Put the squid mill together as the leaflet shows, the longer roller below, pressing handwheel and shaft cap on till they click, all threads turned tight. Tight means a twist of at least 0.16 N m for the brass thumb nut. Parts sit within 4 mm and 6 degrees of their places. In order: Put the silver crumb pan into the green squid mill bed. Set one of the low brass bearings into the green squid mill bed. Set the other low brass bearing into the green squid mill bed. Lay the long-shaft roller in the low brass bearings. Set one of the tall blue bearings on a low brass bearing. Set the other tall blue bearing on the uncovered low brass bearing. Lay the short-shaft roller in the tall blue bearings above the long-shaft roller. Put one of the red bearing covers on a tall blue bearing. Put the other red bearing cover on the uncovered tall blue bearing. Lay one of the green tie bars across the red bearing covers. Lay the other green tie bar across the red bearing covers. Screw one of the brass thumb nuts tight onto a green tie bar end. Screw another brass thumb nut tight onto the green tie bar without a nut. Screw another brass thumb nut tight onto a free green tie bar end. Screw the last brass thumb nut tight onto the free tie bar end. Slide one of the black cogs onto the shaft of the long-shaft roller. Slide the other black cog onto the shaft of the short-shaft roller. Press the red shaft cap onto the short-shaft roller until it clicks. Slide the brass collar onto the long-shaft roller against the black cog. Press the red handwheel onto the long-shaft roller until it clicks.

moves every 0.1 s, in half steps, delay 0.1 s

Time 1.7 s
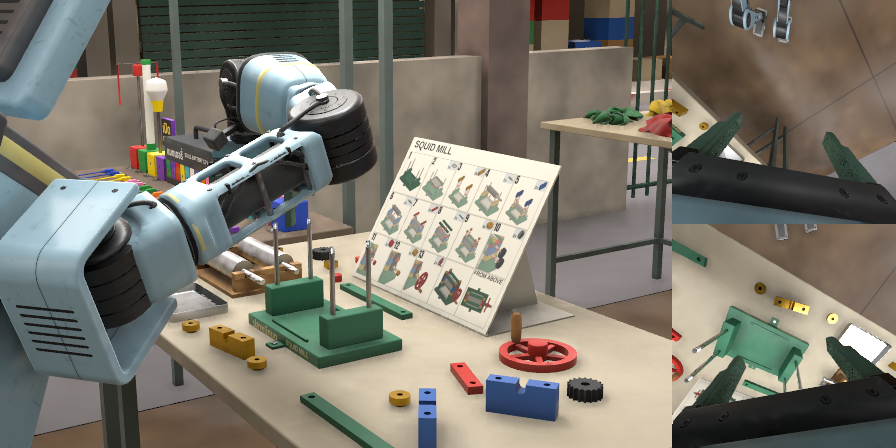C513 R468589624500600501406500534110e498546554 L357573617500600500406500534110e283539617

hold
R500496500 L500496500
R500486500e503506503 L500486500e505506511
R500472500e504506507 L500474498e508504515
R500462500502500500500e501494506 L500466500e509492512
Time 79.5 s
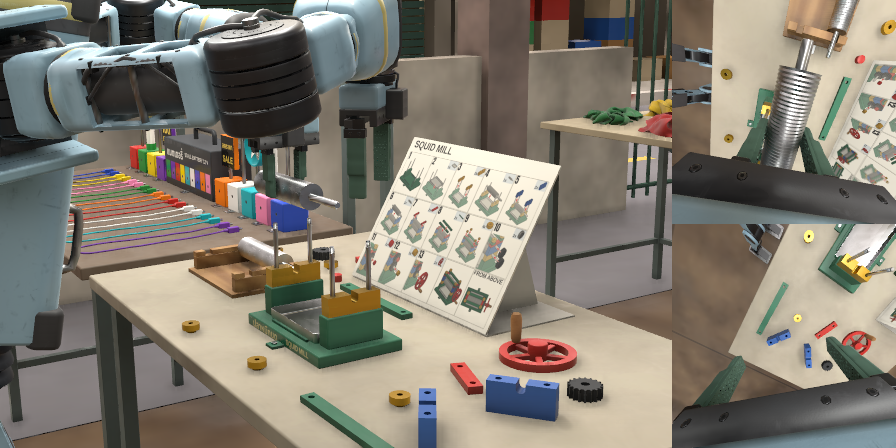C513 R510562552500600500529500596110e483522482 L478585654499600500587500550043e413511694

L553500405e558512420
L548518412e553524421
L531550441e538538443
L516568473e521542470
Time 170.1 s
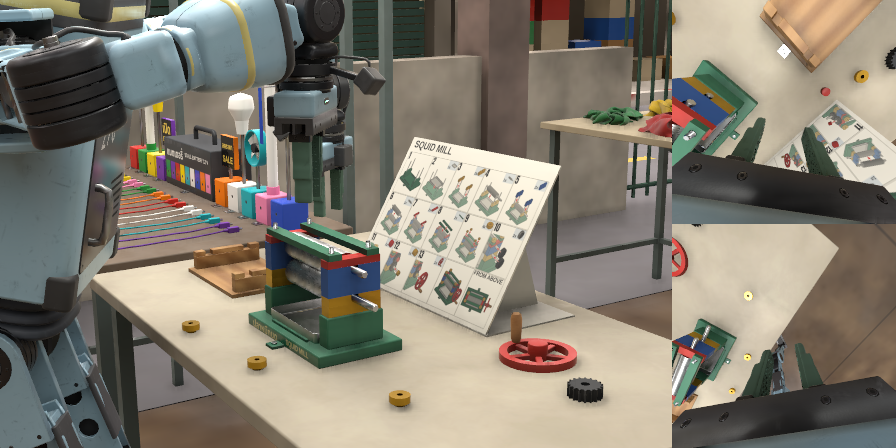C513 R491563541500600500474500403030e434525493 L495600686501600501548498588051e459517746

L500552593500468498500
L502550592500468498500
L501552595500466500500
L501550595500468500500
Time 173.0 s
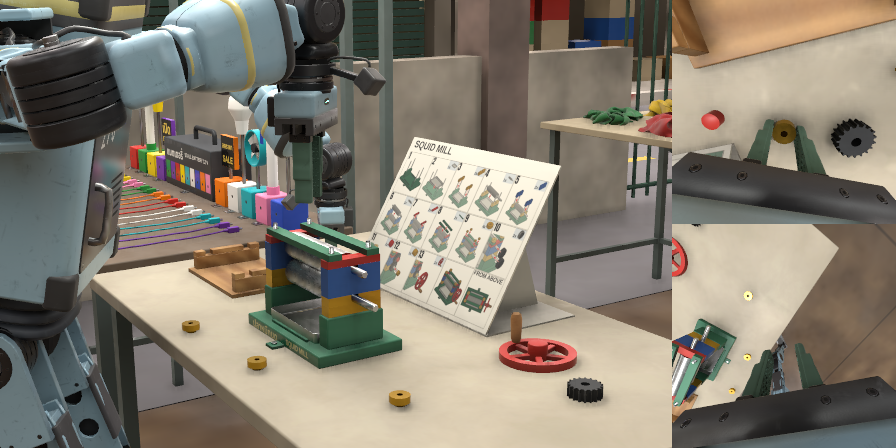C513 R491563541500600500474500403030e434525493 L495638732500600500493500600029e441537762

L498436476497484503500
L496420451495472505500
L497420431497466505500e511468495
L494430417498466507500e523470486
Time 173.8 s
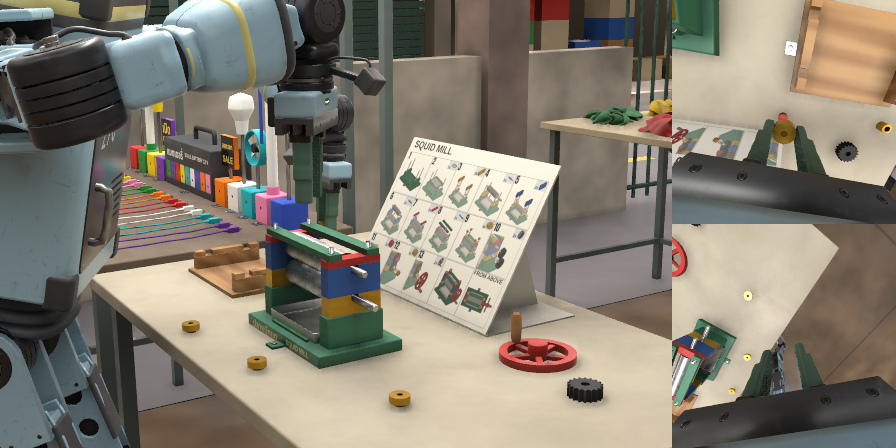C513 R491563541500600500474500403030e434525493 L493611705495600496454501589029e445527760

L494452399500466502500e547478456
L490454400502466501500e548478451
L492452399503466497500e548476445
L488456400503464497500e549476439
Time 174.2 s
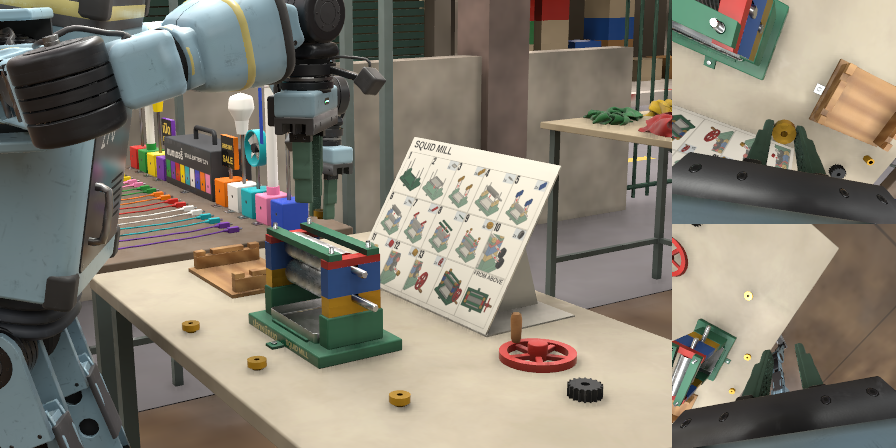C513 R491563541500600500474500403030e434525493 L491600683496600497434500575029e455522750

L490456400503464497500e547474433
L489462406503466497500e542474430
L492472428503474497500
L495486454501484498500
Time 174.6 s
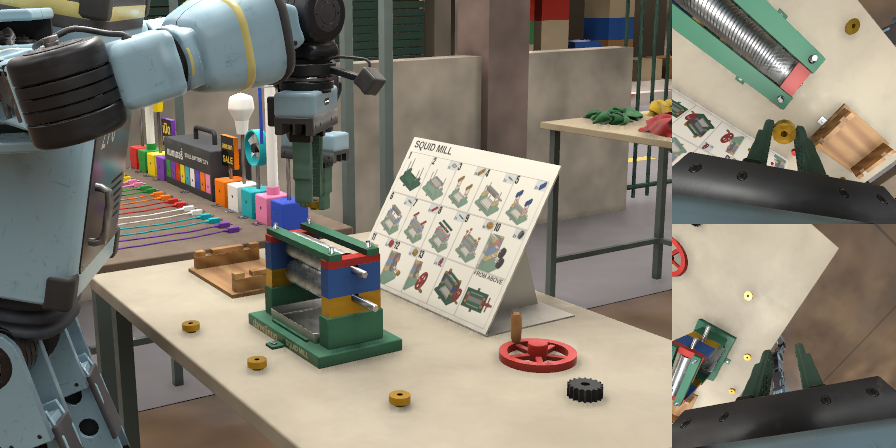C513 R491563541500600500474500403030e434525493 L489592663499600499417500556029e466517735

L497496478500492498500
hold
hold
hold
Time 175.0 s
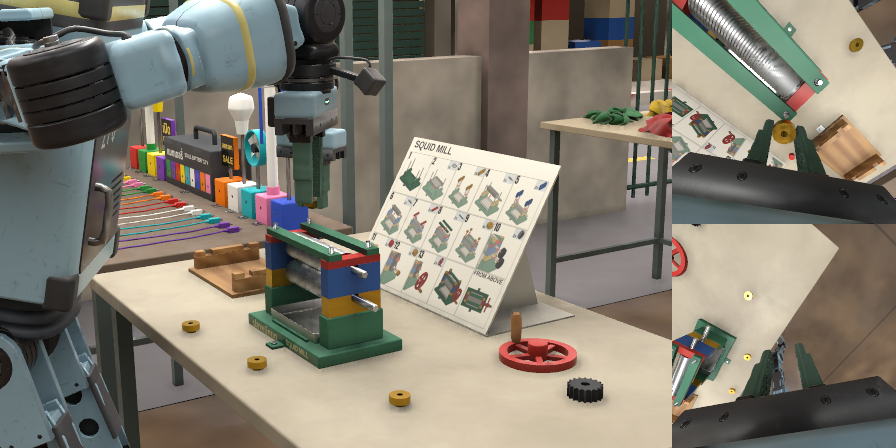C513 R491563541500600500474500403030e434525493 L488591658500600499414500551029e468516730

L497506495
L493512489
L493516489
L494516491
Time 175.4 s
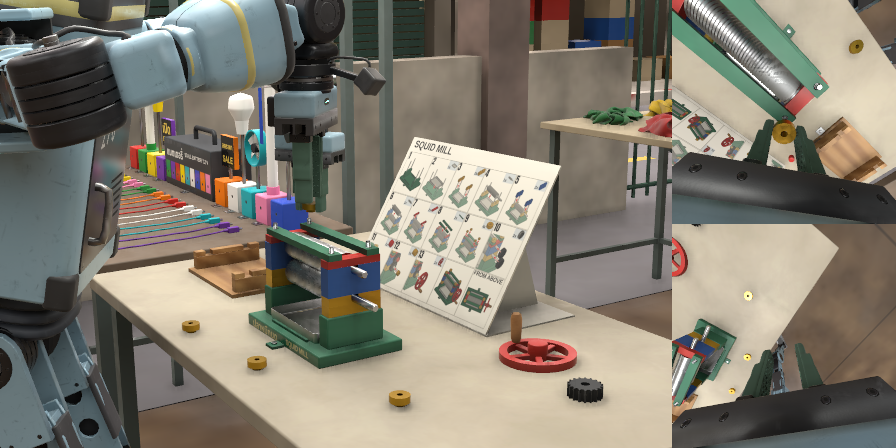C513 R491563541500600500474500403030e434525493 L487592657500600499414500551029e469516729

L497516495
L500514498
hold
hold
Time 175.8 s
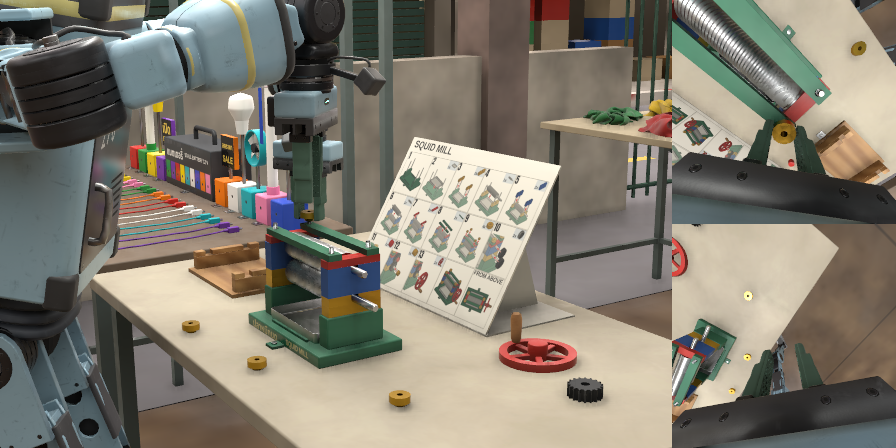C513 R491563541500600500474500403030e434525493 L487596656500600499414500551029e470518728

hold
L500500500500544502500
L500502500500588502500e501500498
L500502500500606500500
L500502500500606500500
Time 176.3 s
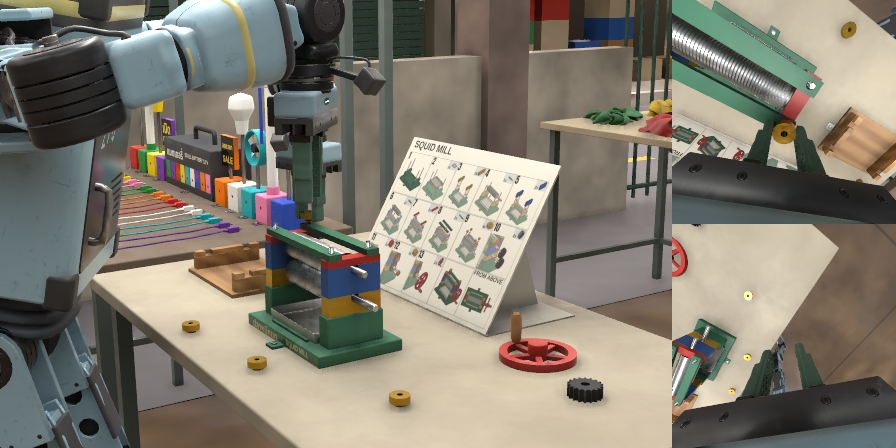C513 R491563541500600500474500403030e434525493 L487596656500600499435500576029e470518728

L500502500500606502500e502500500
L500502500500606502500
L498502500498608500500
L498502500498608500500e498502500
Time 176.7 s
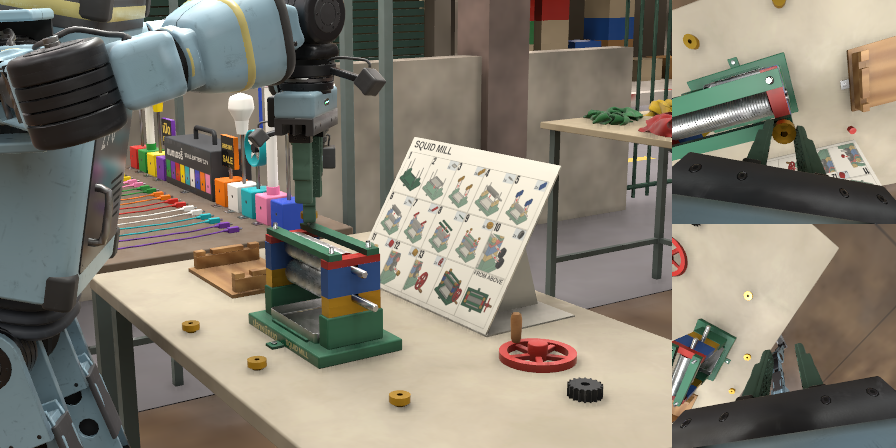C513 R491563541500600500474500403030e434525493 L487596656499600500509501600029e470519728

L498502500500606500500
L498502500500606500500
L499502502499608502500e500502500
L499502502499608502500
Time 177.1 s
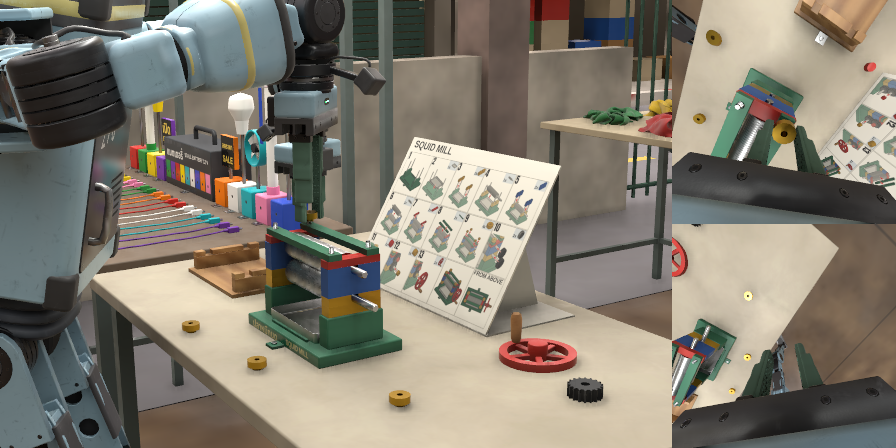C513 R491563541500600500474500403030e434525493 L487596656500600499577501563029e470519728

L499502502500606500500
L499502502500606500500e502502500
L499502502499606502500
L500502502499608502500e500500500
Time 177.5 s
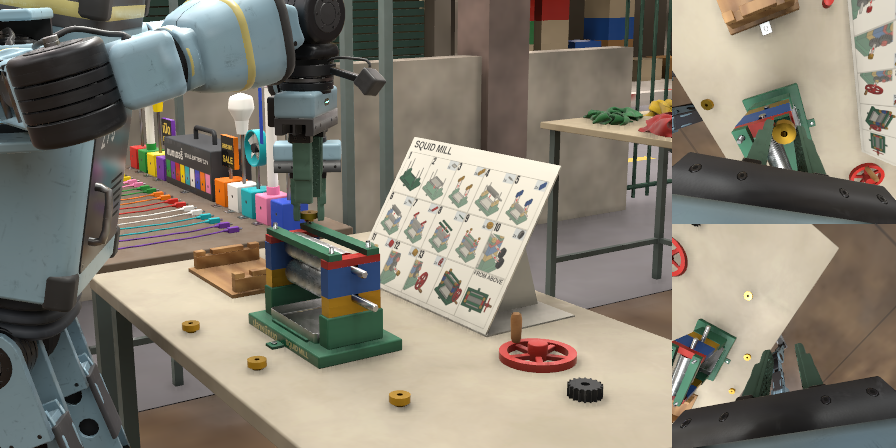C513 R491563541500600500474500403030e434525493 L487596656500600500599500488029e470520728

L500502502500608500500
L500504502500606500500
L500504502500606500500e500502500
L500504502500608500500
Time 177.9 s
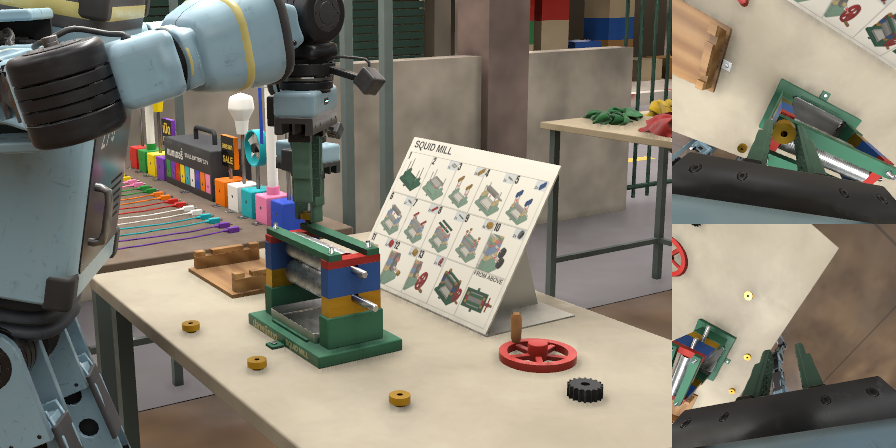C513 R491563541500600500474500403030e434525493 L487596656499600499561500421029e470520728

L500504502500608500500
L500504502498606500500e500500502
L500504502498606500500
L502504501498608500500
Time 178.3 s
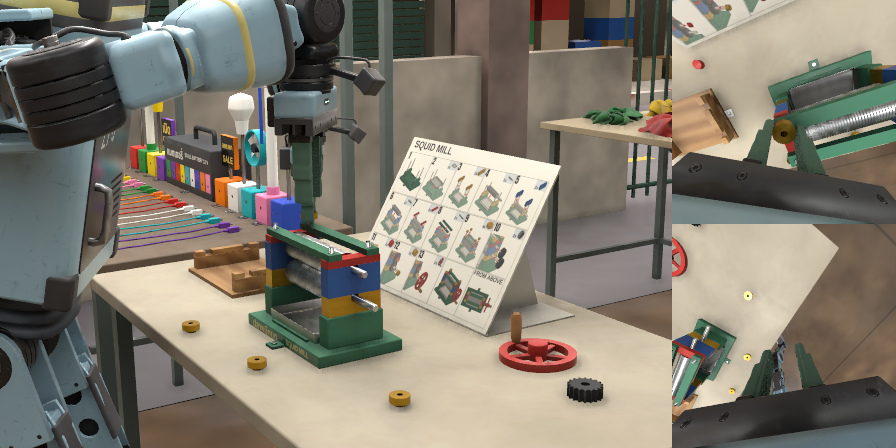C513 R491563541500600500474500403030e434525493 L486596656499600500485500401029e470520728

L502504501498608500500e500502500
L502504501498598500500
L502504500498562500500
hold
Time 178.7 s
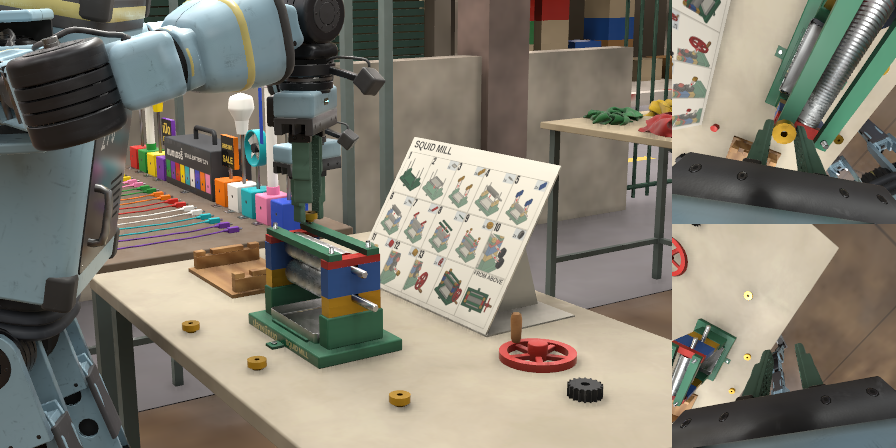C513 R491563541500600500474500403030e434525493 L487596656500600500420500440029e470520728

L500504500498504500500
hold
L500500500500500500500
hold
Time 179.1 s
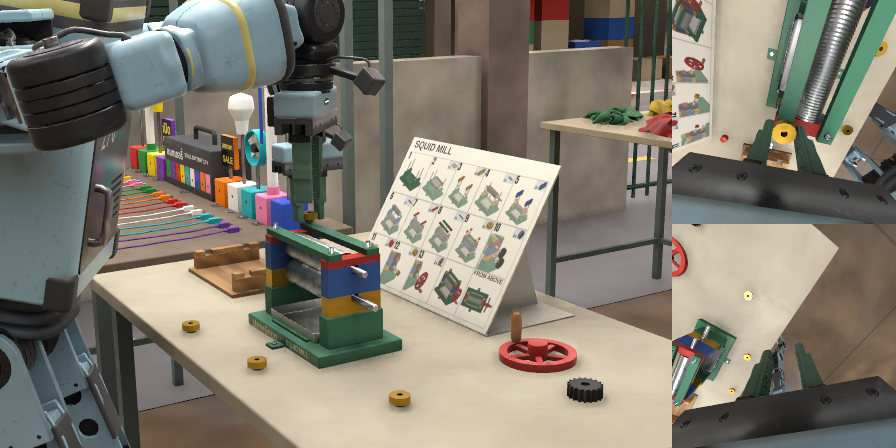C513 R491563541500600500474500403030e434525493 L487596656500600500414500449029e470520728

hold
hold
L500500500500498500510
hold
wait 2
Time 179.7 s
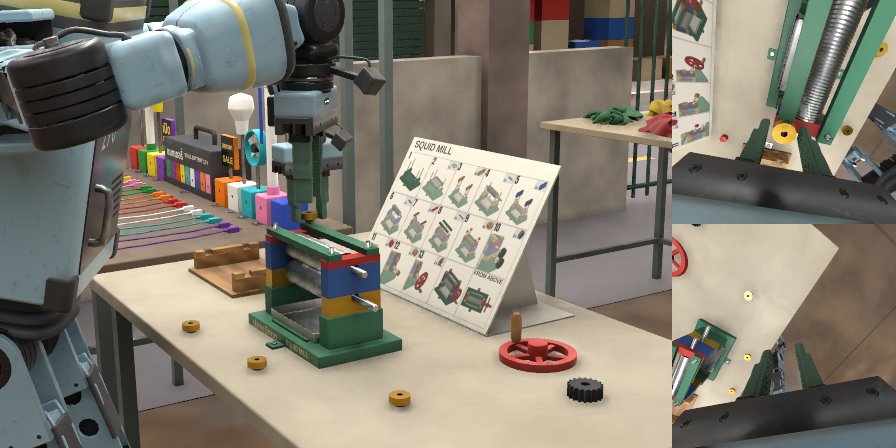C513 R491563541500600500474500403030e434525493 L487596656500600500414500448039e470520728

L500500500500498500500
L500502500500466502500
L500504500500424502500
L502504500500400500500e500500500
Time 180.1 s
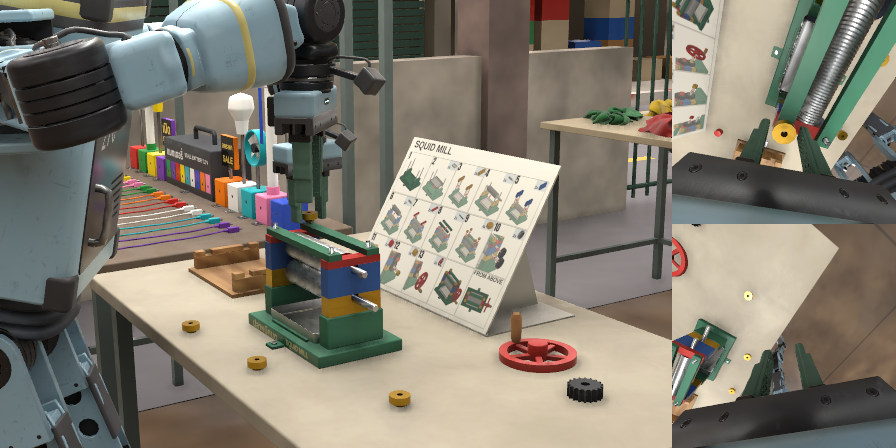C513 R491563541500600500474500403030e434525493 L487596656499600500425499434039e470520728

L502500500500396498500
L500498500502396500500
L498500500502396500500e501498498
L500502500500394500500
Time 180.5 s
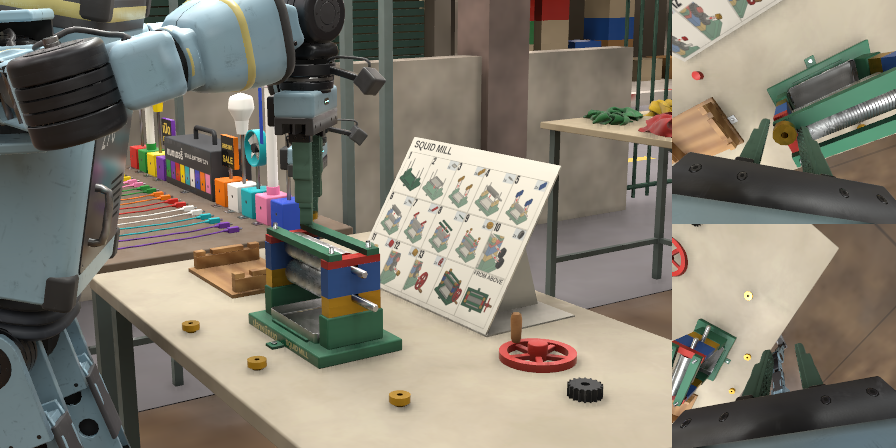C513 R491563541500600500474500403030e434525493 L487596656499600500493500400039e470521728

L500500500500394500500
L500500500500396500500e500496498
L500500500502396500500
L500500500502396500500
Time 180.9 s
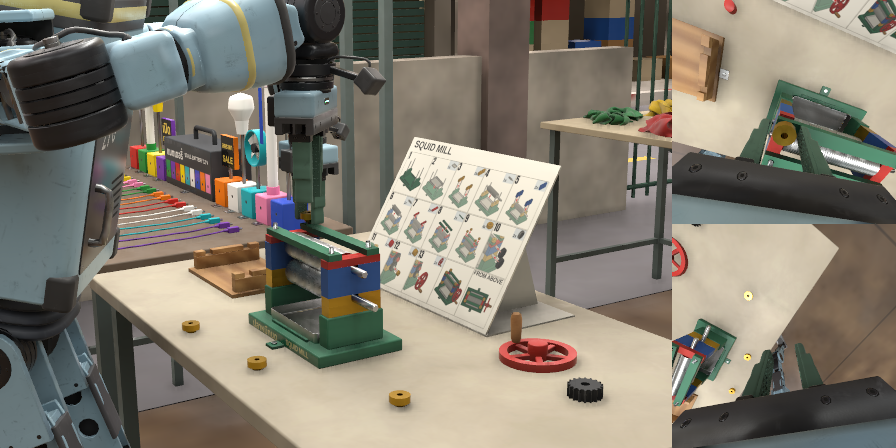C513 R491563541500600500474500403030e434525493 L487596656499600499566500425039e470521729

L500500500500396500500e500498500
L500500500500394500500
L500500500500394500500
L500500500500396500500e500498500
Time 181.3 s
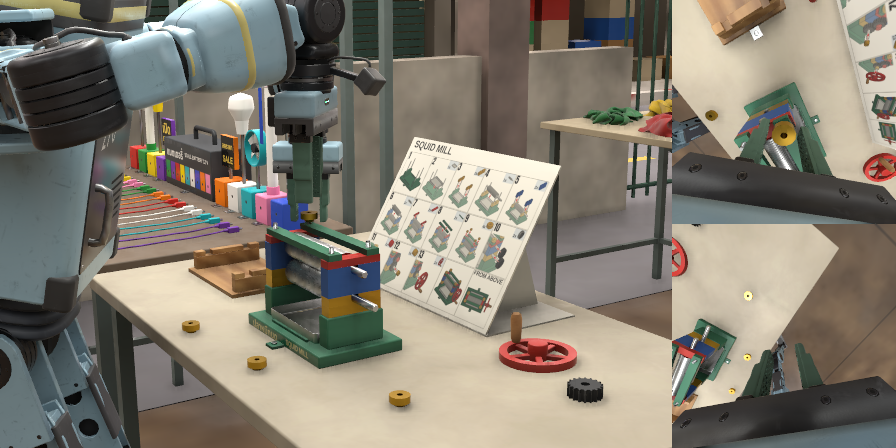C513 R491563541500600500474500403030e434525493 L487596656499600499600501494039e470520728

L500500500500396500500
L500500500500396500500
L500500500500396500500e500496498
L500500500502394501500
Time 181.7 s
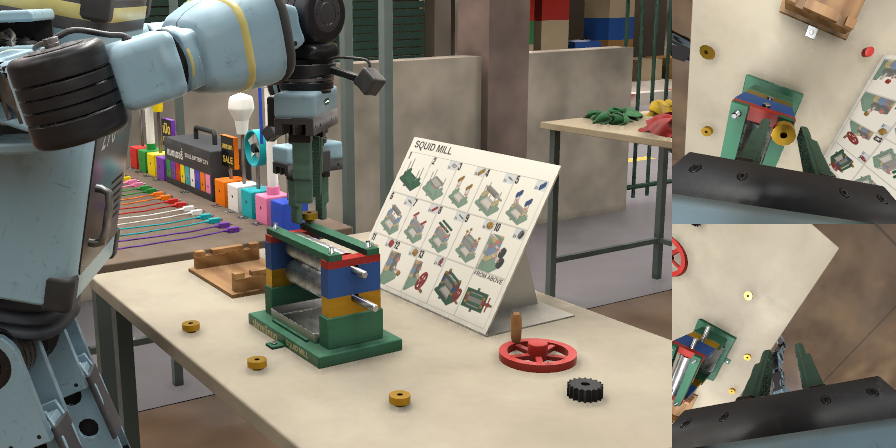C513 R491563541500600500474500403030e434525493 L487596656500600499575501566039e470520729

L500498500502394501500
L500500500500396500500e500498500
L500500500500396498500
L500500500500396500500
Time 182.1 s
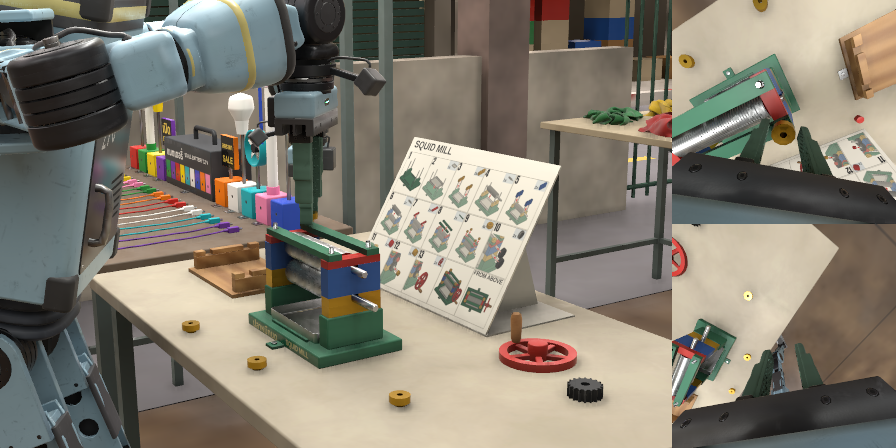C513 R491563541500600500474500403030e434525493 L487596656499600500507501600039e470520728

L500500500500396500500e500498500
L500500500502394500500
L500500500502398500500
L500500500500432500500
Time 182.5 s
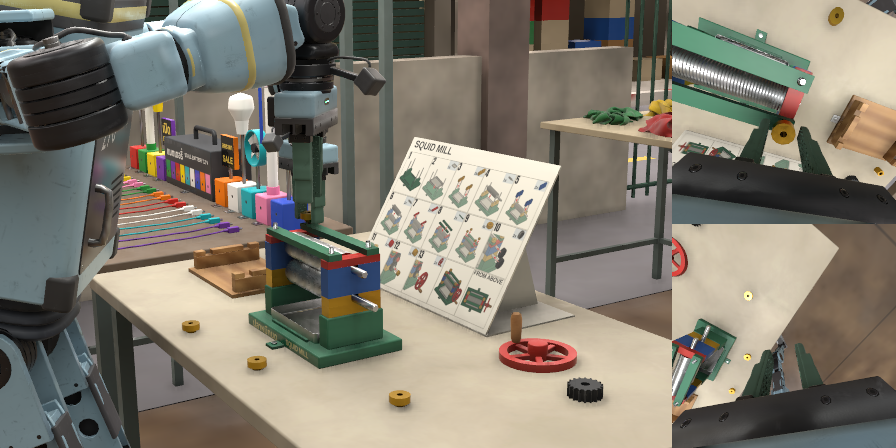C513 R491563541500600500474500403030e434525493 L487596656499600500434500575039e470519728

L500500500500472500500
hold
L500500500500500500461
hold
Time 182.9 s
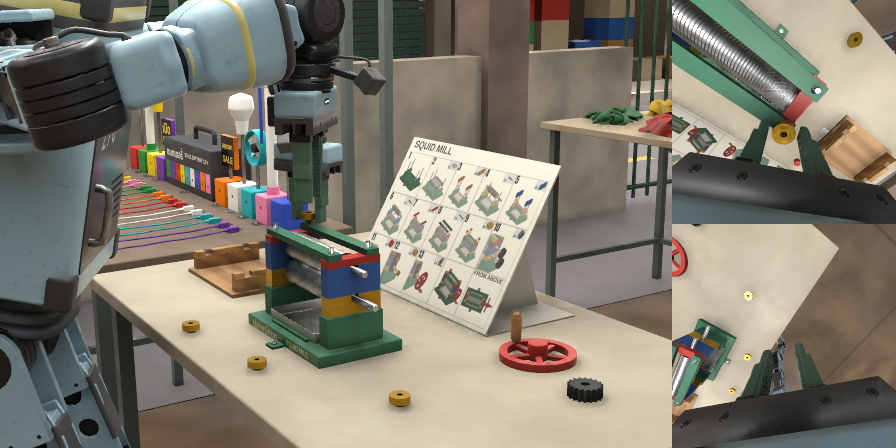C513 R491563541500600500474500403030e434525493 L487596656499600500419500559037e470520728

hold
hold
L500500500500504500500
L500500500500536500500e500494500
L500500500498576500500
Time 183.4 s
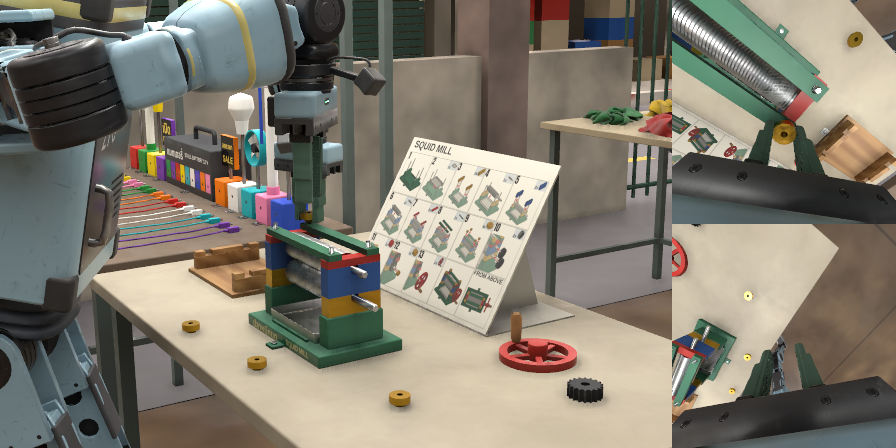C513 R491563541500600500474500403030e434525493 L487596656499600500420500560027e470520728

L500500500498598500500
L500500500498604500500e500500500
L498500500498606500500
L498500500498606500500
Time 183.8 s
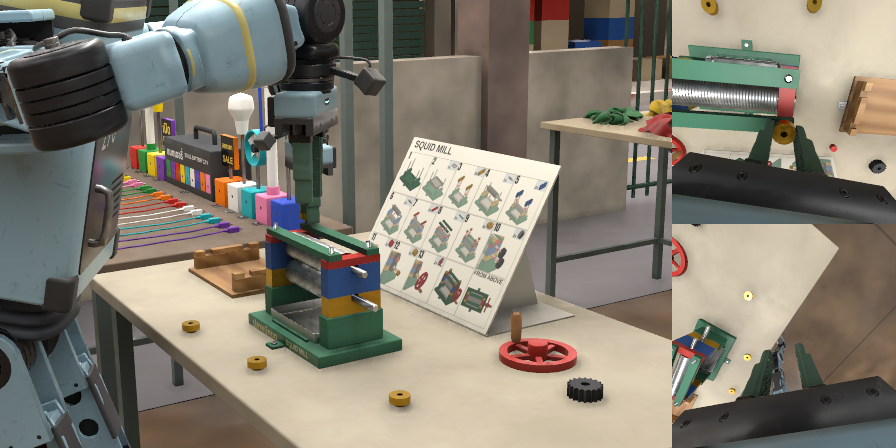C513 R491563541500600500474500403030e434526493 L487596656499600500474500596027e470519728

L499500502498604500500e499500502
L499500502498604500500
L499500502499606502500
L499500502499606502500e499502502
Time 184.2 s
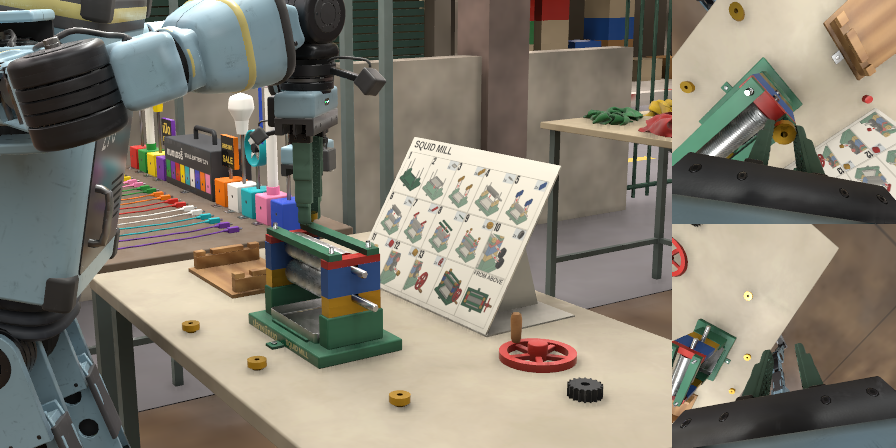C513 R491563541500600500474500403030e434526493 L487596656500600500550500587027e470520728

L499500502499604502500
L499500502499604502500
L499500502499604502500e499500502
L500500502499604502500
